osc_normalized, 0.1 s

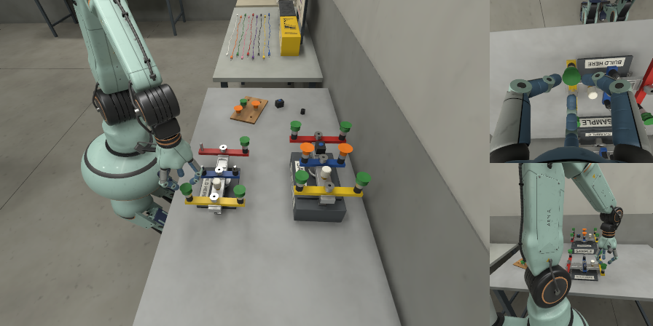R 221 -235 175, 0 0 -100, 55 84 0, 37, tips 0 -26 145, 23 14 145, -23 14 145. Base. Camera 451 -675 723, -8 68 -73, 100 8 -3

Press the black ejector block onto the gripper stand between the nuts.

[0.000, 0.000, 0.000, 0.000, 0.000, 0.000, 0.39, 0.000, 0.000, 0.000, 0.006, 0.002, 0.005, -0.009, -0.001, 0.004, 0.000, 0.000, 0.000]
